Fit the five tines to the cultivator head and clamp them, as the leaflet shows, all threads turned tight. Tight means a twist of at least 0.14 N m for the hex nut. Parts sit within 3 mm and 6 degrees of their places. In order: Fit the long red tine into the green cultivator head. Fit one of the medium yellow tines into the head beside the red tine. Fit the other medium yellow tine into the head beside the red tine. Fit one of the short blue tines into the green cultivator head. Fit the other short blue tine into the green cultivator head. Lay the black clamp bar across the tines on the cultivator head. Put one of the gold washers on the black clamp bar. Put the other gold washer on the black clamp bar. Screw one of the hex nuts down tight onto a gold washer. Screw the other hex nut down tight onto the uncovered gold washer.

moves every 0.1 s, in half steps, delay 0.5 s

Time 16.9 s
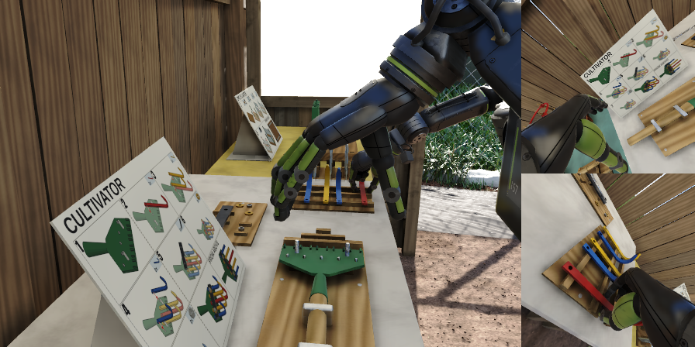C517 R572609569501594533401496515011t515529624i515565625m506543574r490540566l478539559e667538560 L522547368501600500599499484096t515512623i521394624m504394625r487393622l472396602e577543311

Rt500504500i500496500
Rt500499500i500496500
Ri500495500
Rt501504499i501496499
Rt501510497i501493497m500500497r500501498l501500498
Rt502515496i502490496r500500497
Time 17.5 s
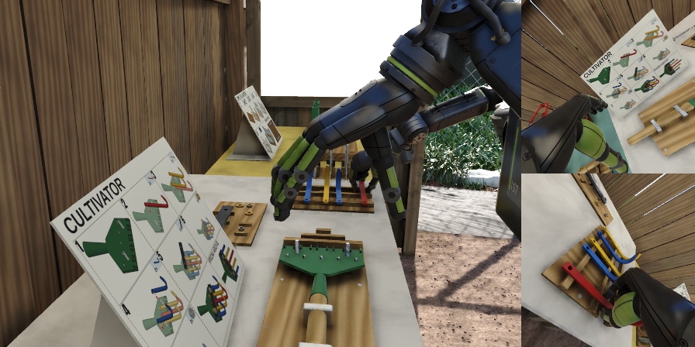C517 R572609569501594533401496515005t515533624i515561625m506543574r490540566l478539559e666538560 L522547368501600500599499484096t515512623i521394624m504394625r487393622l472396602e577543311

Rm500500497l501500497
Rt501513496i502489496m500500497r500500497
Rm500500497r500500497l501500498
Rm500500497l501500498
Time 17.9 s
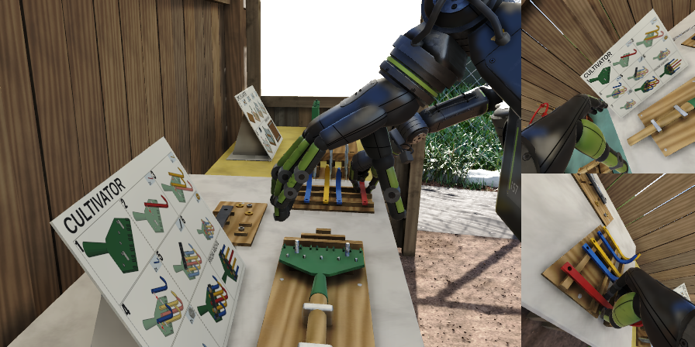C517 R572609569501594533401496515003t515533624i516558625m506544574r490540566l478539559e666538560 L522547368501600500599499484096t515512623i521394624m504394625r487393622l472396602e577543311

Rm500500497r500500497l500500498
hold
Rm500500497r500501497l500500498
hold
R499494498t502517494i503484494m500500497r500501498l500501498
R499484496t503524490i504478490m500501498
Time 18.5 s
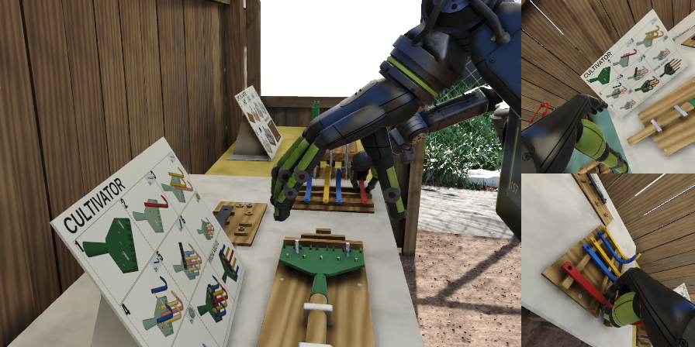C517 R572609569501594533401496515001t515535624i516559625m507544567r490540560l479539554e666538560 L522547368501600500599499484096t515512623i521394624m504394625r487393622l472396602e577543311

R499466496i504477489m500501498r500501499e509502495
R499444493l500501499
R497426490r499501499
R491412486
R481408474502498499500
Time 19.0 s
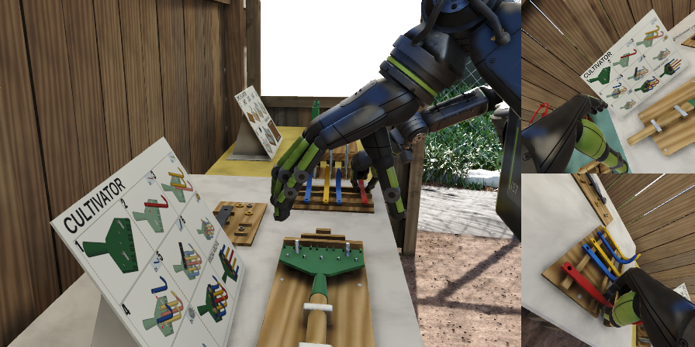C517 R572608569501594533401496515001t515535624i517558625m507544564r490541557l478540552e667538560 L522547368501600500599499484096t515512623i521394624m504394625r487393622l472396602e577543311

R469418456t503524490r500501499l500501500
R454442439503500500500
R445466424504502499500
R443484420504502499500
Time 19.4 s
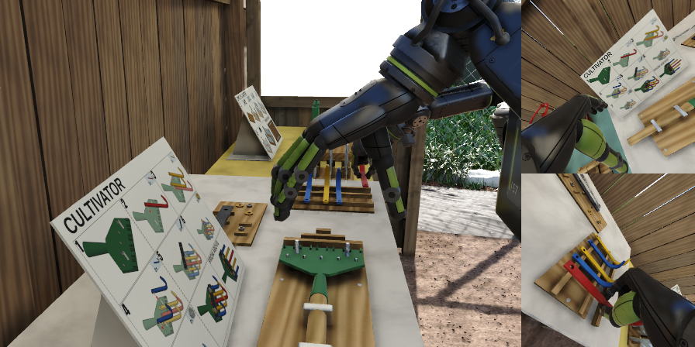C517 R571593567501594533401496515001t515535624i516558625m507545563r490542556l478541551e669537558 L522547368501600500599499485096t515512623i521394624m504394625r487393622l472396602e577543311

R454494432504500499500
R467498444
R473500449503500500500
R475498448503502500500
